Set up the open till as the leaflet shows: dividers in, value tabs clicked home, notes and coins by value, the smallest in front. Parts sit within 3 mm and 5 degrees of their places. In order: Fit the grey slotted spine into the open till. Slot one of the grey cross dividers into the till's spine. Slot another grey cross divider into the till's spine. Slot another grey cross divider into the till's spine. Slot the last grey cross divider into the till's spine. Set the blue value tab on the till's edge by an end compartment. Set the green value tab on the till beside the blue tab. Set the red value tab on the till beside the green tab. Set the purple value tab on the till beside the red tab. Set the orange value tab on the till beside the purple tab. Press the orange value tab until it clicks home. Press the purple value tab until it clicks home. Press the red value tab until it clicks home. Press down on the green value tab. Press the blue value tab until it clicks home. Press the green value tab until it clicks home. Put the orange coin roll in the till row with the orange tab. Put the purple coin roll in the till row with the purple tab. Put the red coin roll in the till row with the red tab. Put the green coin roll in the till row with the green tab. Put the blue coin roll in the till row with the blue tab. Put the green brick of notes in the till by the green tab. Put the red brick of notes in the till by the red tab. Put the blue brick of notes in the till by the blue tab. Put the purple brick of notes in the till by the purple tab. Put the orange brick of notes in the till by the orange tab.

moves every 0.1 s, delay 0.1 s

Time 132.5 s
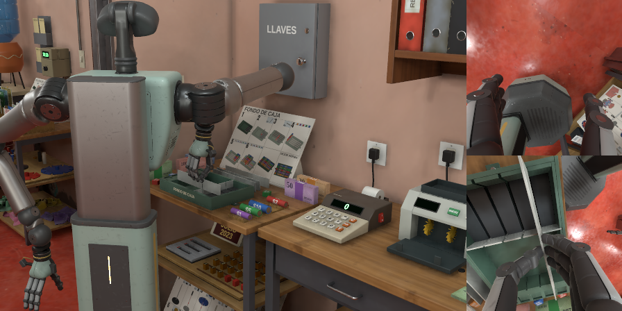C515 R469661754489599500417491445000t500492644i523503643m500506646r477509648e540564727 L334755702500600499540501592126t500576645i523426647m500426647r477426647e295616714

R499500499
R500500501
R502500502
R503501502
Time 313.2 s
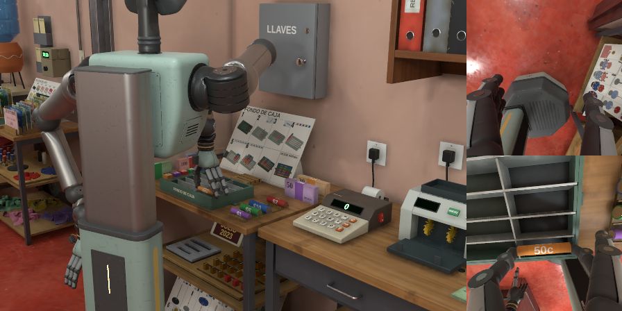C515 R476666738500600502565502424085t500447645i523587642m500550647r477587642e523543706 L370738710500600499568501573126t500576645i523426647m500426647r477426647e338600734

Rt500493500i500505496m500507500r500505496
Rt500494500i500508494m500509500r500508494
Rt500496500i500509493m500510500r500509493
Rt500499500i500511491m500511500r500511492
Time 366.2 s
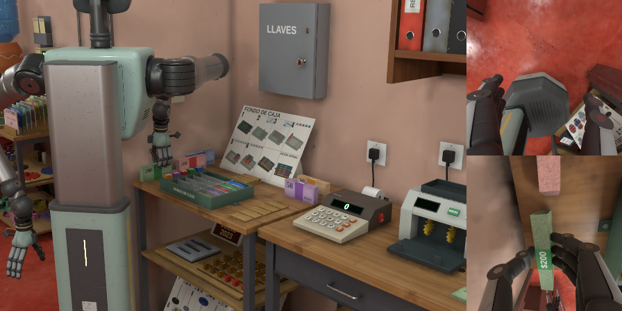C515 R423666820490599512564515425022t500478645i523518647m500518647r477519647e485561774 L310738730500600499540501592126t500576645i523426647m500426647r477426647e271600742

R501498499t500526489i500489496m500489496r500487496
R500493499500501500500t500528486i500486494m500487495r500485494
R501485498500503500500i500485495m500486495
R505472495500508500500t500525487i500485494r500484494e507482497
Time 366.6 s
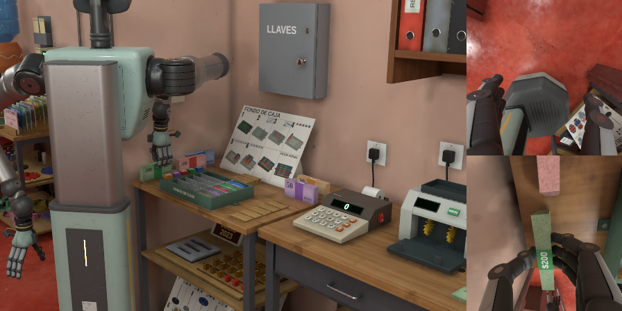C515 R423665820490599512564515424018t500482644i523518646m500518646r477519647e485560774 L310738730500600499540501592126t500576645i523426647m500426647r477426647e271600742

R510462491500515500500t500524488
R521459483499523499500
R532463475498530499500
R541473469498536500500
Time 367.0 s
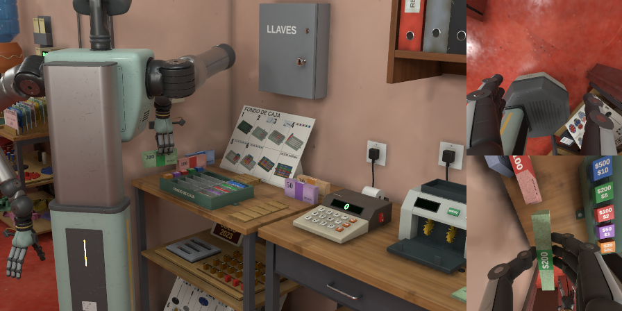C515 R427650816493599513546515412018t500482644i523518647m500518646r477519647e491552771 L310738730500600499540501592126t500576645i523426647m500426647r477426647e270600742

R545482467498539500500e533485480
R547490465498538500500e531483478
R547495465498535500500e530482475
R547500464498534500500e532490472
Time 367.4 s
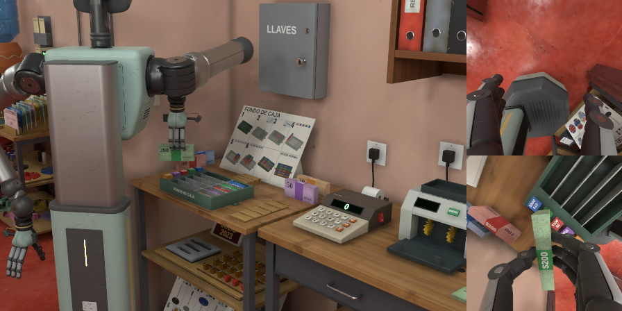C515 R446642802501599513491513401018t500482644i523518647m500518646r477519647e507545762 L310738730500600499540501592126t500576645i523426647m500426647r477426647e271600742

R547501465498534500500e533499470
R546504466498533501500e532505468
R542507468498531501500
R536513472498523501500
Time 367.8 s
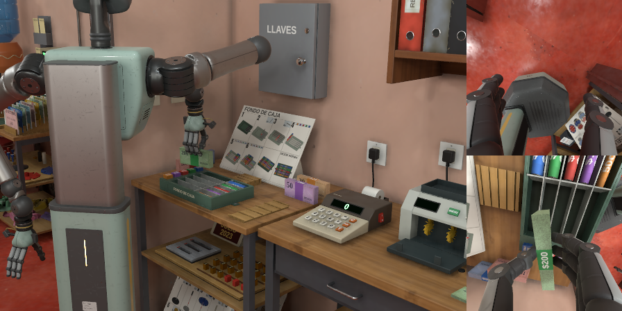C515 R469643786505600508439510421018t500482644i523518647m500518646r477519647e522543748 L310738730500600499540501592126t500576645i523426647m500426647r477426647e271600742

R529518478499514500500
R516516487500506500500
R505512495500502500500
R500506499
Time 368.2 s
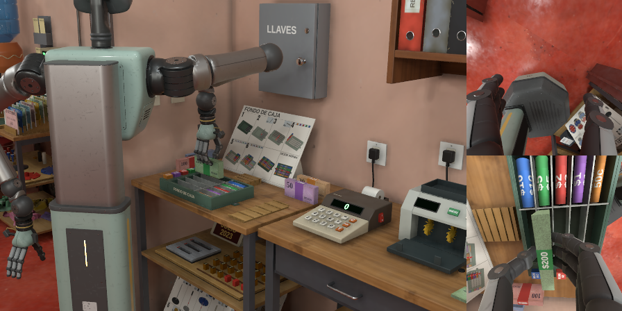C515 R479650778506600506425508434018t500482644i523518647m500518646r477519647e531549737 L310738730500600499540501592126t500576645i523426647m500426647r477426647e271600742

R499501500
R500499499t500523489i500484494m500485494
hold
R500499498500501500500
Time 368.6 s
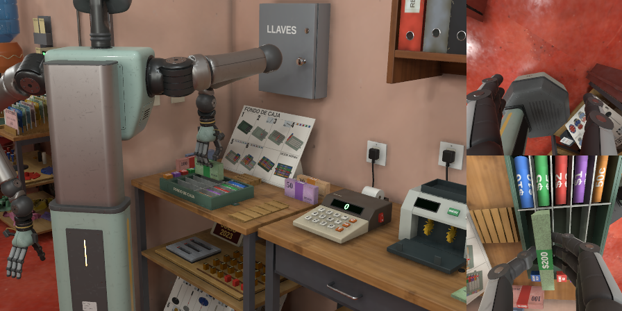C515 R479652778506600506425509434018t500482644i523518647m500518646r477519647e531550738 L310738730500600499540501592126t500576645i523426647m500426647r477426647e271600742

R500499499
hold
hold
hold
hold
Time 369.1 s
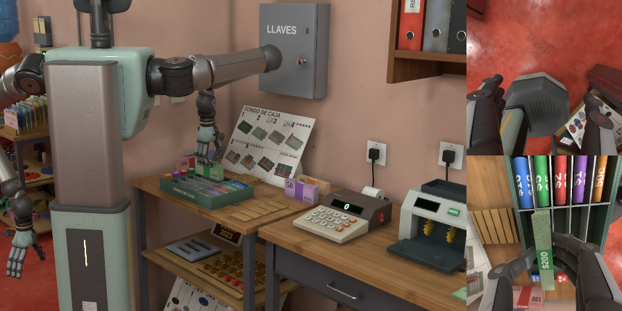C515 R479652778506600506425508435018t500482644i523518647m500518646r477519647e530550738 L310738730500600499540501592126t500576645i523426647m500426647r477426647e271600742

hold
R500501500
R500503501
R500504501500501501500
R500504501
R500504500
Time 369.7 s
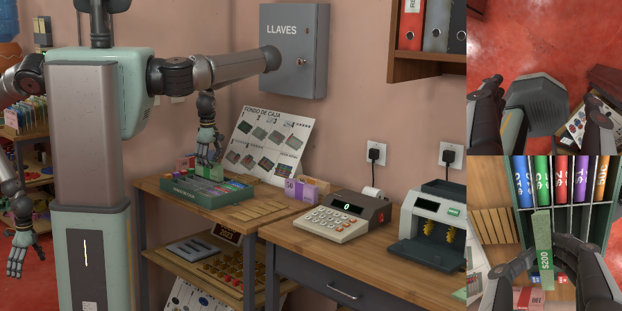C515 R479653779506600506424508435018t500482644i523518647m500518646r477519647e530551738 L310738730500600499540501592126t500576645i523426647m500426647r477426647e271600742

R500503499
R500504499
R500504499
R500504499
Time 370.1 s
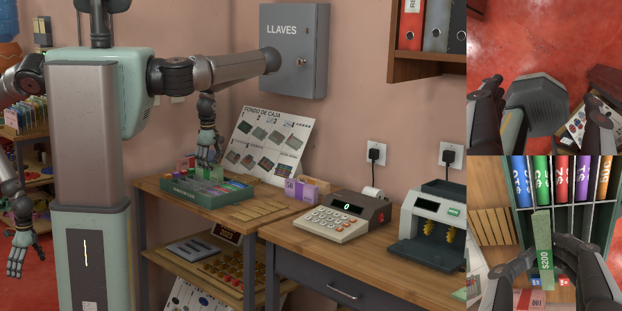C515 R479656779506600505424508435018t500482644i523518647m500518646r477519647e530552739 L310738730500600499540501592126t500576645i523426647m500426647r477426647e271600742

R500504499
R500504499
R501504499
R500504499
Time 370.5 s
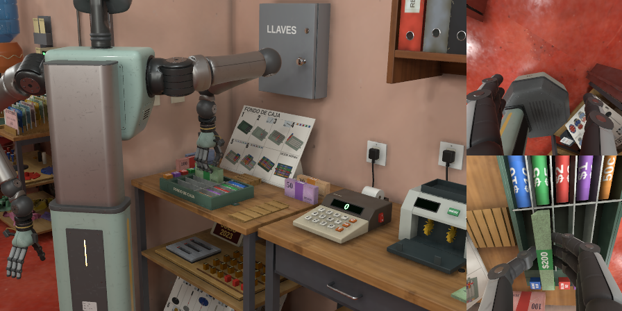C515 R479658779506600505424508436018t500482644i523518647m500518646r477519647e530553739 L310738730500600499540501592126t500576645i523426647m500426647r477426647e271600742

R500504499
R500504499
R500504499t500522490
R500504499
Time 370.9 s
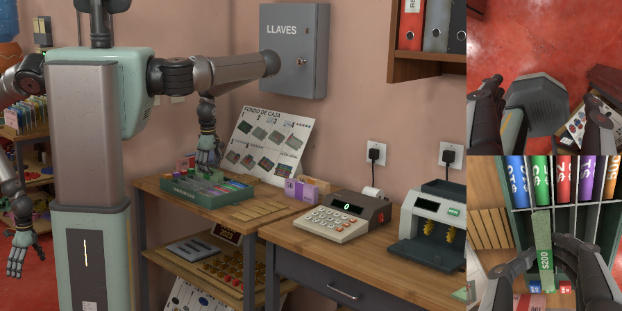C515 R479660779506600505424508436018t500482644i523518647m500518646r477519647e530555740 L310738730500600499540501592126t500576645i523426647m500426647r477426647e271600742

R500504499
R500504499e498500503
R500505499e498500503
R500505499
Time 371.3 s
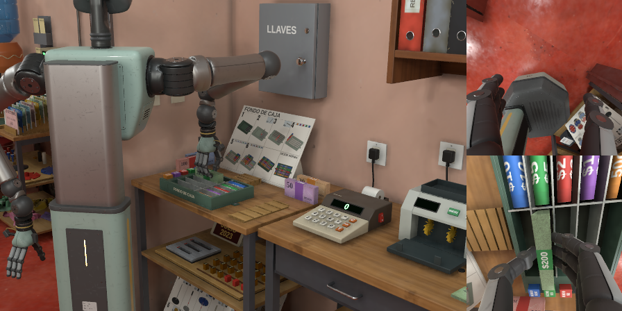C515 R479663779506600505424508435018t500482644i523518647m500518646r477519647e529555741 L310738730500600499540501592126t500576645i523426647m500426647r477426647e271600742

R500504499
hold
R500499499
hold
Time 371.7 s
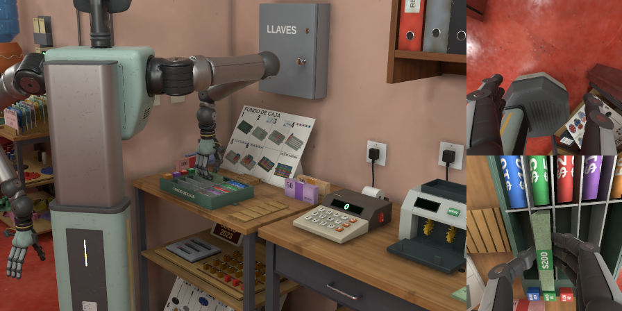C515 R479664779505600505424508435018t500482644i523518647m500518646r477518646e529556741 L310738730500600499540501592126t500576645i523426647m500426647r477426647e271600742

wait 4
R500498499
R501497499
hold
R501499498
R500500498
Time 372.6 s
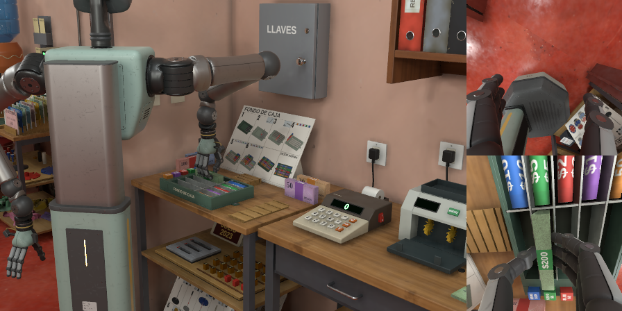C515 R479664779506600506424508435018t500482644i523518647m500518646r477518647e529556741 L310738730500600499540501592126t500576645i523426647m500426647r477426647e271600742

R500501498
R500501499
Rt500517494i500487495m500488496r500488496
Rt500506498i500496499m500496499r500496499
Rt500499500i500501500m500501500r500501500
